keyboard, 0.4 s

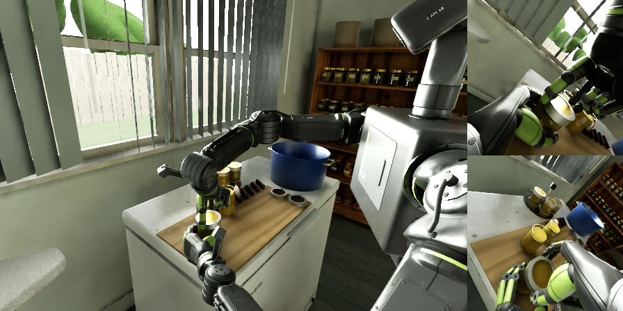R -54 416 619, 1 100 0, 27 0 96, 74, tips 15 1 124, 24 90 125, 7 90 125, -10 43 56, -22 42 51. L -55 462 618, 29 21 93, 95 0 -30, 59, tips 15 -9 124, 20 -83 125, 3 -84 126, -12 -84 122, -28 -81 109. Base. Camera 527, 1 34 94, 100 -4 0

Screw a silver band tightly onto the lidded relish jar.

R> q22 z11 thumb 0 -2 0 index -1 4 0 middle -1 3 0 ring 0 -2 6 little 0 -3 5 L> x15 little 1 1 0
